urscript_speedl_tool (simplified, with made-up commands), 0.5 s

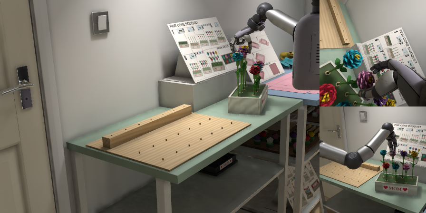R 356 284 1856, 3 99 13, -94 -2 35, 56, tips 13 5 105, 20 74 106, 5 74 106, -8 34 55. Base. Camera 1311, -1 27 96, 100 5 0

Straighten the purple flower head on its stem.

speedl(in_tool([-0.117, 0.013, -0.058, -0.01, 0.02, 0.02]), a=5)
rq_move(79)
set_thumb([0.000, -0.011, 0.000])
set_index([0.000, 0.000, 0.000])
set_middle([0.000, 0.003, 0.001])
set_ring([0.000, -0.002, 0.001])
set_base([0.000, 0.000, 0.000])
